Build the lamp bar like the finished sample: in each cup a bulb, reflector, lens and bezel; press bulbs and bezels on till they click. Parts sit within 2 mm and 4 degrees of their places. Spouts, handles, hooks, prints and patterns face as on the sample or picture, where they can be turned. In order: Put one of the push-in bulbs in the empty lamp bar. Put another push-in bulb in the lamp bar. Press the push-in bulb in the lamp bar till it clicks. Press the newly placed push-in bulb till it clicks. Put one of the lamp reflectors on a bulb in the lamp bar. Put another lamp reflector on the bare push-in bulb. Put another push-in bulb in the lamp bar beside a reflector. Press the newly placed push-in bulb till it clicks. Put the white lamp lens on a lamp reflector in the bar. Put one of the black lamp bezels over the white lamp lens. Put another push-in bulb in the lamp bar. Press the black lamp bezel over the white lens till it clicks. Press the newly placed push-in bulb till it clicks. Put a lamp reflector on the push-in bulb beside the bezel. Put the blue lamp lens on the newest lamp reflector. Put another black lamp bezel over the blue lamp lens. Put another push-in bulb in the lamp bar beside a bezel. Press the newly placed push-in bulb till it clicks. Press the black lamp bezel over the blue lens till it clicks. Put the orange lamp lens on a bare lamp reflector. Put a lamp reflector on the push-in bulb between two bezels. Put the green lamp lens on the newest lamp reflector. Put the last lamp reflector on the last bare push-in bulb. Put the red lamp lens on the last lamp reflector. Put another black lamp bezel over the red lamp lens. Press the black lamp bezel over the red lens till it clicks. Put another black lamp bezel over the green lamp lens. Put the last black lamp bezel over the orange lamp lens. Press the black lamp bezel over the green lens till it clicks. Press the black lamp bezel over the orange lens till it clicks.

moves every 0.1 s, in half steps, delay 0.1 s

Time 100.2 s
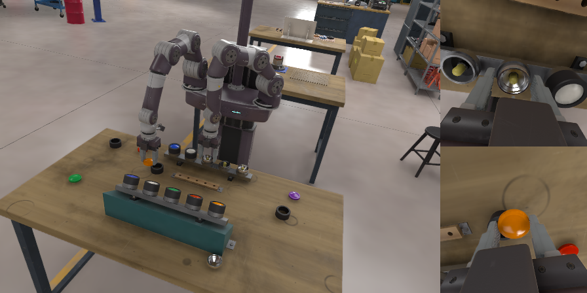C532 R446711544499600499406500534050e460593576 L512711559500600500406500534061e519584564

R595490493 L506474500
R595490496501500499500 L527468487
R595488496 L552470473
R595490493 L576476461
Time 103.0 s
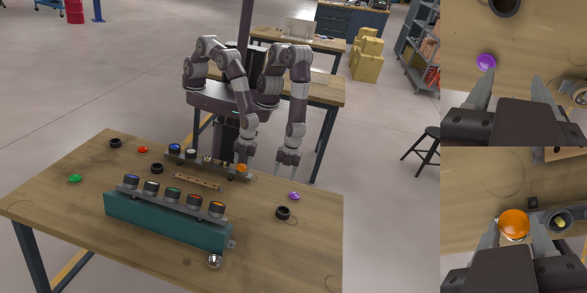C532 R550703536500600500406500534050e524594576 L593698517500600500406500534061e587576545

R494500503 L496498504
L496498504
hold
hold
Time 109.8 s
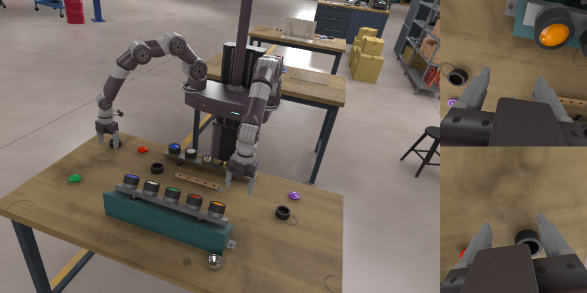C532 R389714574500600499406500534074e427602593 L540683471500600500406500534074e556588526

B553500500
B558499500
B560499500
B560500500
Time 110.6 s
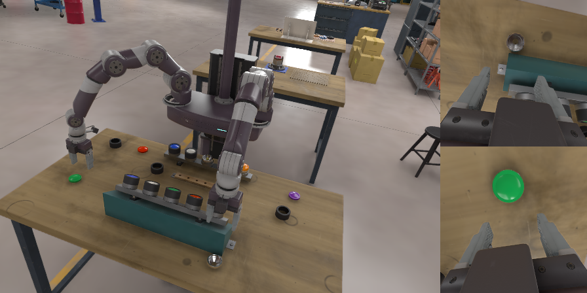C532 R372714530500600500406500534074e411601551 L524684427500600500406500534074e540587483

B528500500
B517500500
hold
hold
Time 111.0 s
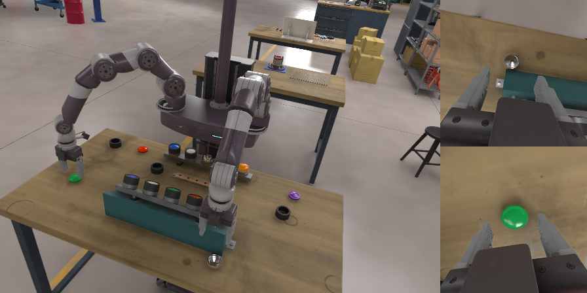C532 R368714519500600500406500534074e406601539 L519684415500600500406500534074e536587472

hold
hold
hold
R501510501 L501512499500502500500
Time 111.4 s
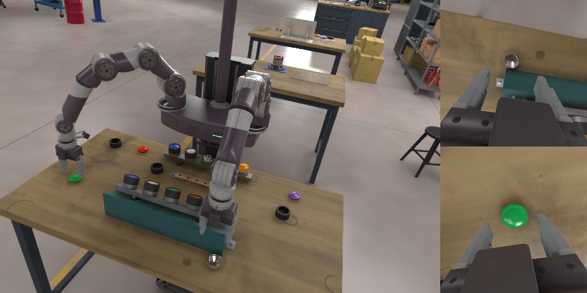C532 R368714519500600500406500534074e406601539 L520683416500600500406500534074e535587471

R503522506 L503524506500506500500
R504530510 L504548513500512500500
R503532508500500500500 L504570516500518500500
R501530504 L506588517500522500500
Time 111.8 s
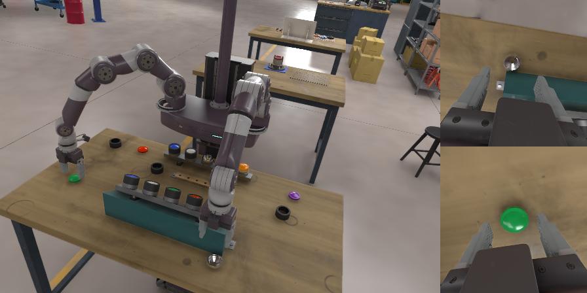C532 R368718520500600500406500534074e405605539 L520689416500600500408500539074e535590470

R503524500 L507598518500524500500
R503512500 L507598518499522501500
R501500501500500500460 L507592518497520500500
R503496503500500500460 L504572513497512500500
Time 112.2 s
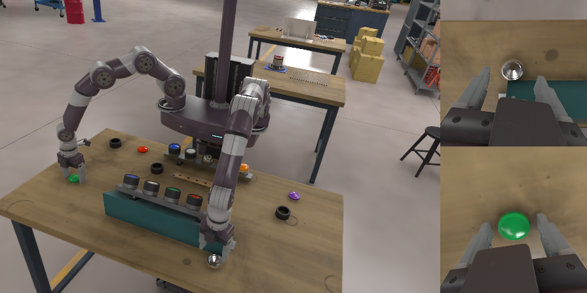C532 R368724520500600500406500534074e404609538 L521708420500600501415499553074e534601467

R503496503500500500460 L501552507
R504498501500500500460 L503534503
R503498500500500500490 L501524501500500500500
R501498501500500500490 L501512501
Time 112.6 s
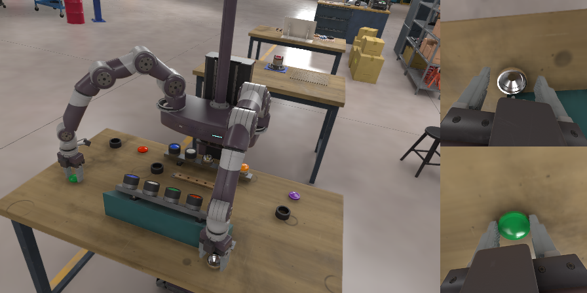C532 R368724520500600500406500534050e404609539 L521721421500600500418500557074e533610465

R501498501500500500490
hold
hold
L503498503500500500460
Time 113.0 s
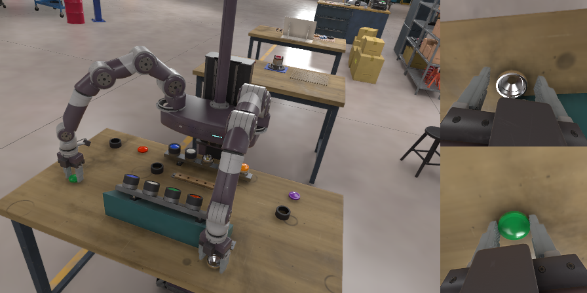C532 R368724520500600500406500534050e404609538 L521723421500600500418500557074e533612465

L503498503500500500460
L503498500500500500460
L503498500500500500490
L501500501499500501490
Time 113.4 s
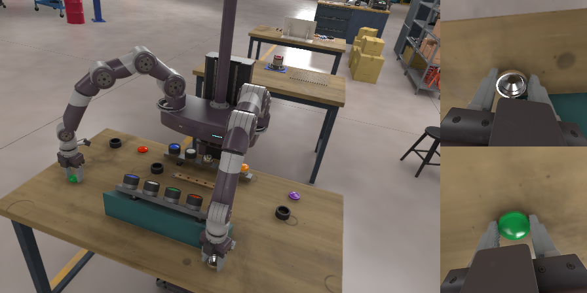C532 R368724520500600500406500534050e404609538 L521722421500600500418500557050e533612465

L501500501499500501490
hold
hold
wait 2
R501490501 L501484501
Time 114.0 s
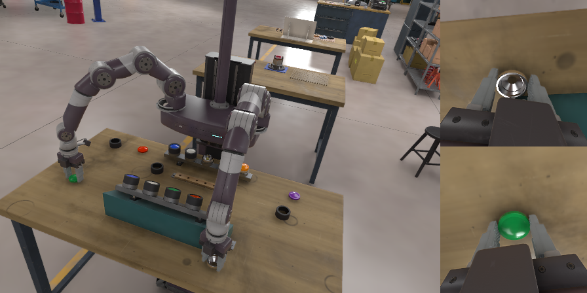C532 R368724520501600500406500534050e404609538 L521722421500600500418500557050e533612465

R501478501 L501464501
R501460501 L501434501
R501448501 L503408503
R501454501 L503388503
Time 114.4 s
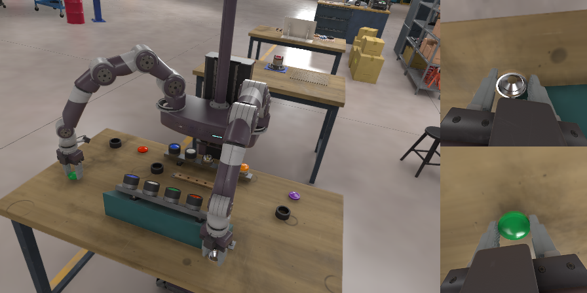C532 R368718520500600500406500534050e405605539 L521713421500600499418500557050e534606466

R504468501 L503380503
R503484500 L501384501
L503394500
L503422500
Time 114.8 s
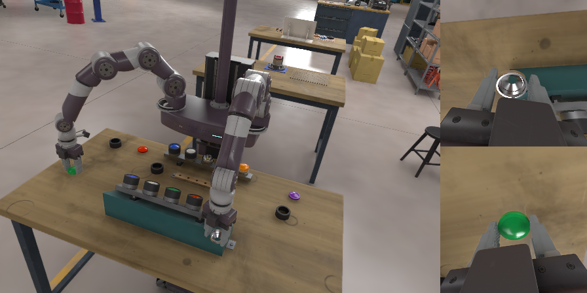C532 R368713520500600500406500534050e406600540 L521690421500600499418500557050e535588472

L501448501
R501496501 L501474501
hold
hold
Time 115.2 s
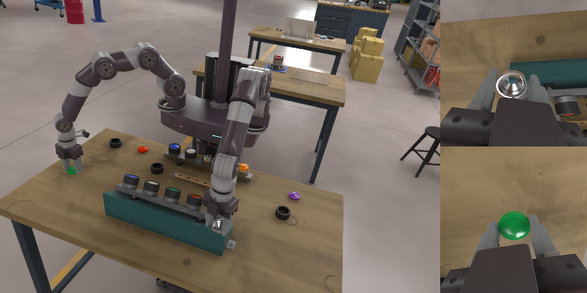C532 R368713520500600500406500534050e406600540 L521681421500600500418500557050e536581475

hold
B497500500
B488500500
B475500500
R506496509499500501500 B462500500
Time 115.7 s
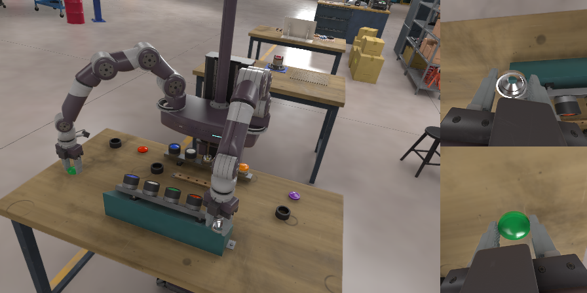C532 R369713521501600501406500534050e407600541 L521681422500600500418500557050e537581477

B451500500
B442500500
B436500500
R501498499 B434500500
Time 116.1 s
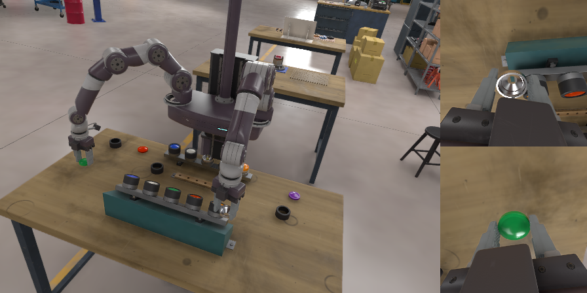C532 R376713540500600500406500534050e414599560 L528680441500600500418500557050e544581495

B434500500
B439500500
B445500500
B454500500
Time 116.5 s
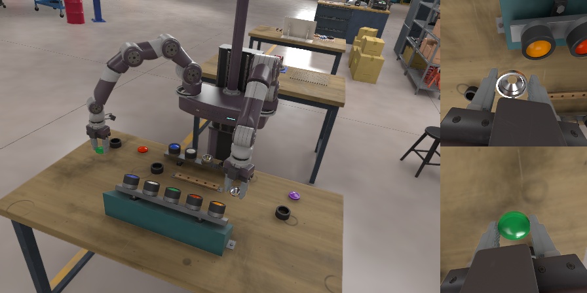C532 R385713565500600500406500534050e423600585 L537681467500600500418500557050e553582520

B465500500
B478500500
hold
hold
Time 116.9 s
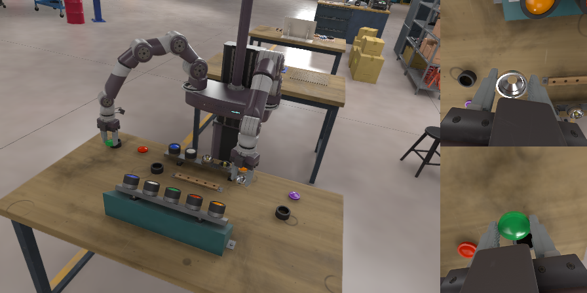C532 R390712580500600500406500534050e428600599 L543680482500600499418500557050e558582535

hold
hold
L506496506500500500500
L506494509
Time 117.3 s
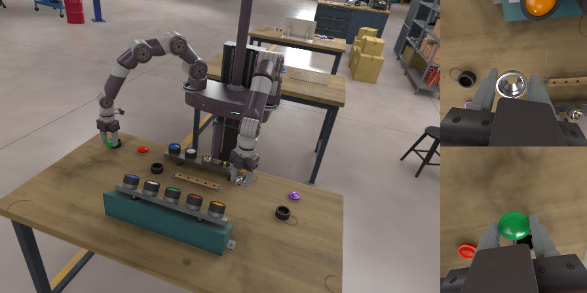C532 R390713579500600501406500534050e428600599 L542681480500600500418500557050e558582535

hold
hold
hold
hold
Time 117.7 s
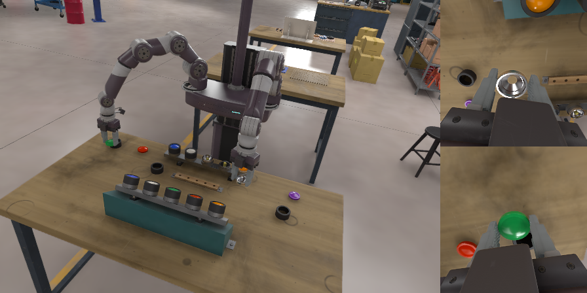C532 R390713580500600500406500534050e428600599 L543681481500600500418500557050e558582535

R504496501
R517494500
R533492496
R559488489
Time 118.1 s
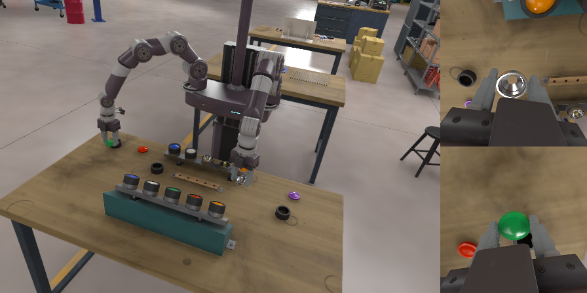C532 R391713580500600500406500534050e429599599 L543681481500600500418500557050e558582535

R585484480
R602482478
R609480476
R612478476
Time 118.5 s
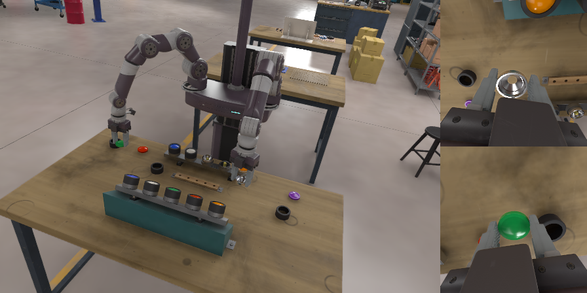C532 R406710576499600500406499534050e437592596 L543681481500600500418500557050e558582535

R610480478
R610480478
R612480476
R612480476
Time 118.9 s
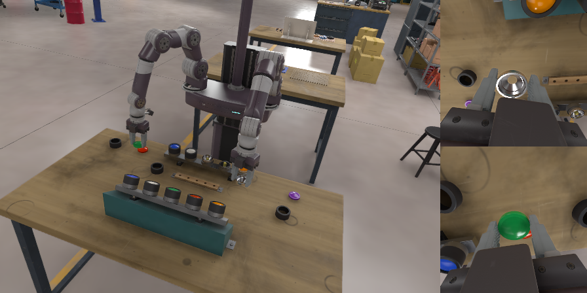C532 R429706571499600500406499534050e450585591 L543681481500600500418500557050e558582535

R612482476
R612484476
R612486476
R613490475
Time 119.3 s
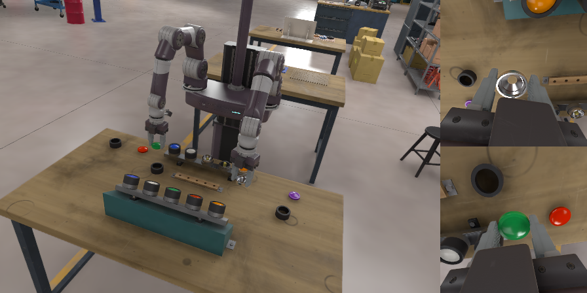C532 R452703565499600500406499534050e465580587 L543681481500600500418500557050e558582535

R613492475
R613494475
R612498476e571504492 Le499500499
R612500476
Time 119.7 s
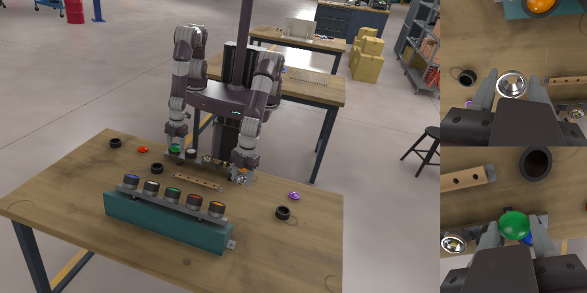C532 R475701560499600500406499534050e480578584 L543681481500600500418500557050e558582535

R612502473
R608504475
R598508479
R572506485
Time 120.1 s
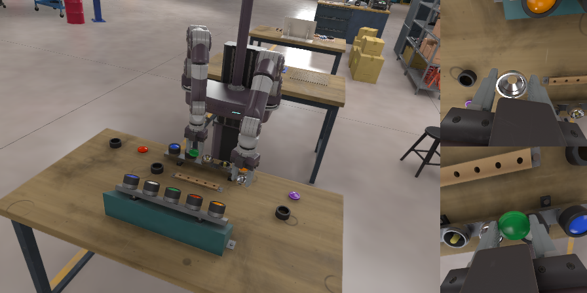C532 R498702554499600500406499534050e494580582 L543681481500600500418500557050e558581535

R547506490
R521502496
hold
R500498503
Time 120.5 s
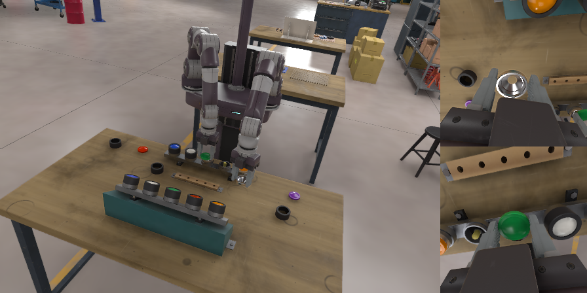C532 R509703552500600500406500534050e501582580 L543681481500600500418500557050e558581535

hold
hold
hold
L499498504
R497500503 L496498504
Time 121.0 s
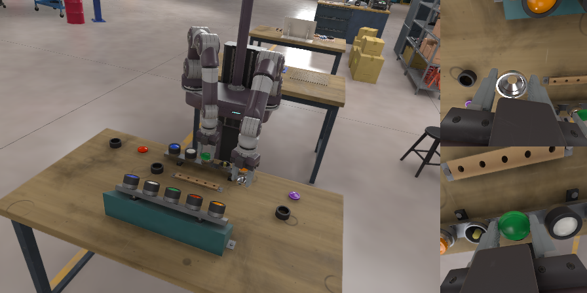C532 R509703552500600500406500534050e501582580 L543681481500600500418500557050e558581535

hold
hold
hold
R506500517 L499502516500498500500
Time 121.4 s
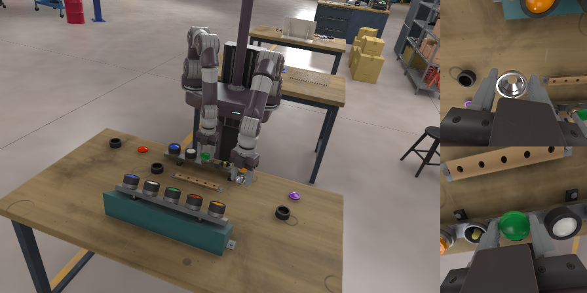C532 R509703552500600500406500534050e501582580 L543681481500600500418500557050e558581535

R510502530 L496506530500496500500
R513506535500502500500 L490514549500494500500
R511512534 L487518564500494500500
R507516524 L486522571500494500500
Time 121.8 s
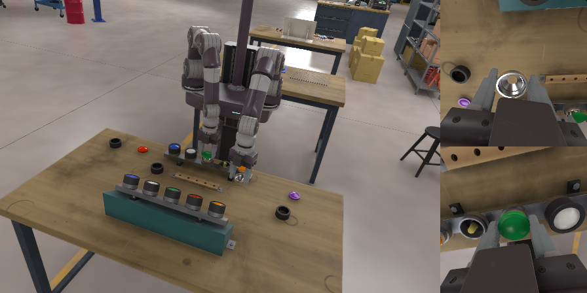C532 R511705557500600500406500535050e503582582 L541683488500600500416500555050e557580537

R501516510 L486522571500492500500
R500512503 L486524571501492501500
R500506500500500500511 L487522569501492501500
L487522572500492500500
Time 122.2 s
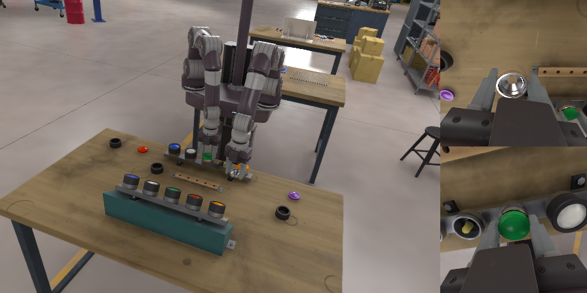C532 R511708559500600500406500535050e504584581 L539688502500600500414500550050e555576543

R500498503 L487522572500492500500
R499486504 L487522572503492500500
R494476506 L487522569503492500500
R473472510 L487522569500492500500
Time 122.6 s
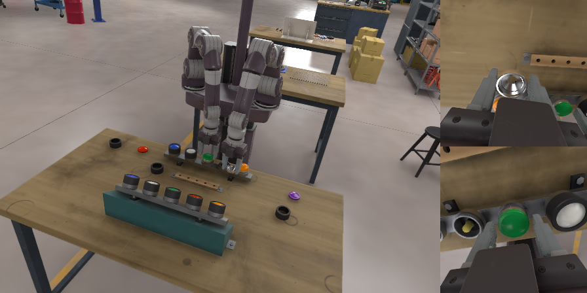C532 R511706559500600500406500535061e504584582 L536693517500600500411500545050e552575548

R446474520 L486522571499492501500
R419482529 L484522572501492501500
R402492535499500501513 L486522571501492501500
R395496536 L486524571500492500500
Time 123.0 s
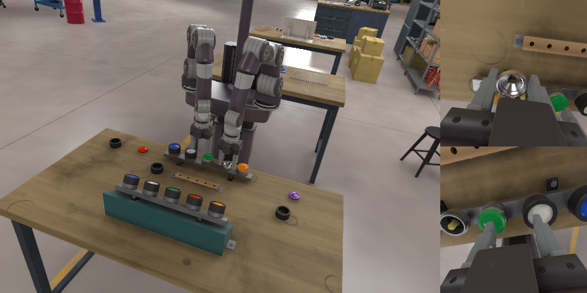C532 R499702563501600500406501535062e497578585 L533698531500600500408500540050e547575552

R394498538501500501500 L487522566500494500500
R392500539 L490516555501494501500
R394500538 L494510540
R395500539 L496506521500498500500
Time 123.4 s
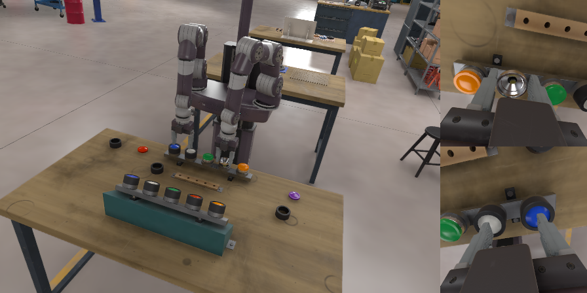C532 R477702571501600500406501535074e481577587 L530702543500600500406500535050e542577556

R394502538
R394508538
R395516536e426520528 Le499500499
R398528536
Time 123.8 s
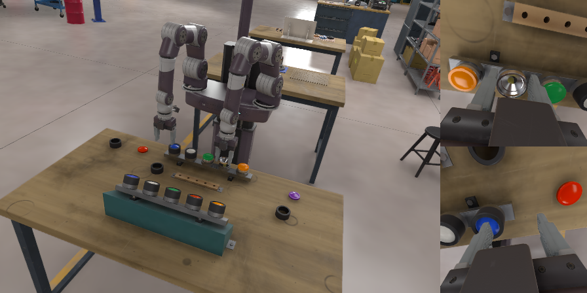C532 R455703578501600500406501535074e465577591 L530703545500600500406500534050e541578557

R402538535
R409546534
R421546528500500503500
R442536521
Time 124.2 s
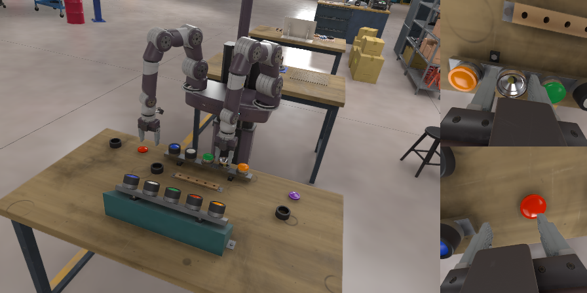C532 R435712585501600500406501535074e450585596 L530703545500600500406500534050e540578557

R463522514
R483510508 L504498501
hold
hold
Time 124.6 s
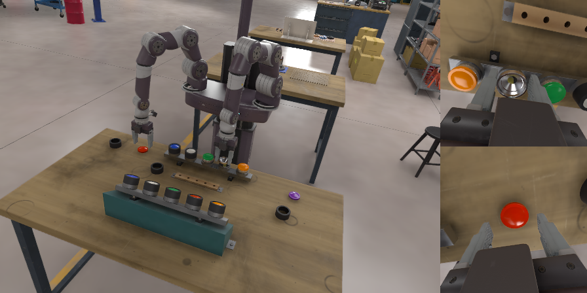C532 R428716587500600500406500535074e443591598 L530703545500600500406500535050e540577557

hold
hold
hold
R504498501
L503500500
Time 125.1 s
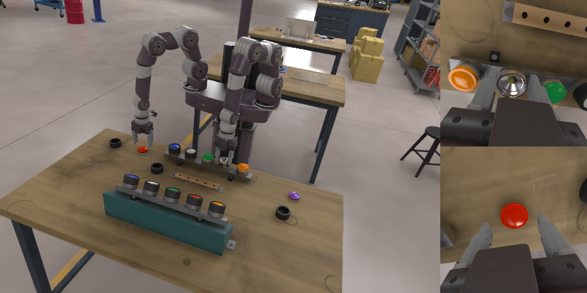C532 R428716587500600500406500535074e443591597 L530703545500600500406500534050e540577557

hold
R503498500
L504498501
hold
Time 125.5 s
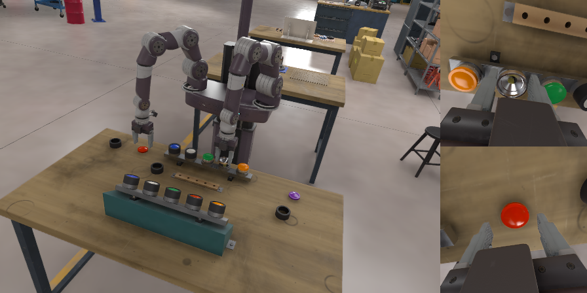C532 R429716587500600500406500535074e443591597 L530703545500600500406500534050e540578557

R501500501 L504500507
R501508501 L507500516
R499514501 L510504521
R499516501 L513510527
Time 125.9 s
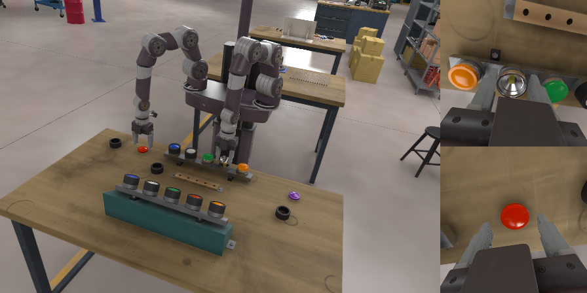C532 R428718587500600500406500535074e443592597 L531703547500600500406500535050e540578558

R500516500 L508516523
R501518501 L506522514
R501516501 L504524504
R501514501 L503520500
